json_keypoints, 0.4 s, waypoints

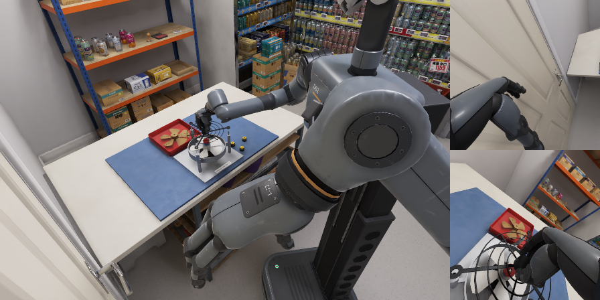R 465 -446 196, 0 1 -100, 51 -86 -1, 26, tips 17 25 123, 25 67 125, 6 67 124, -13 42 57. L 429 416 616, 0 0 -100, -100 0 0, 96, tips 17 13 122, 29 -106 123, 6 -107 125, -18 -107 121. Base. Camera 459 601 946, -6 -76 -65, -99 12 -5
{"right": {"points": [464.7, -447.3, 315.7, 453.0, -426.3, 195.9, 476.2, -465.6, 195.5], "thumb": [16.9, 24.6, 123.4], "index": [25.3, 66.7, 124.8], "middle": [5.6, 66.7, 124.2], "ring": [-13.5, 42.0, 57.0]}, "left": {"points": [429.1, 415.9, 735.6, 371.1, 415.9, 615.6, 487.1, 415.9, 615.6], "thumb": [16.9, 12.7, 121.9], "index": [29.1, -106.0, 123.5], "middle": [5.6, -106.9, 124.6], "ring": [-18.0, -107.0, 121.0]}, "base": [0.0, 0.0, 0.000]}

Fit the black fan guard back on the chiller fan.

{"right": {"points": [465.0, -446.0, 304.7, 457.2, -431.6, 184.8, 472.7, -458.0, 184.6], "thumb": [18.9, 42.2, 118.3], "index": [24.4, 57.4, 122.5], "middle": [5.6, 58.0, 121.2], "ring": [-13.2, 41.2, 57.4]}, "left": {"points": [429.2, 416.1, 735.5, 371.2, 416.1, 615.5, 487.2, 416.1, 615.4]}}
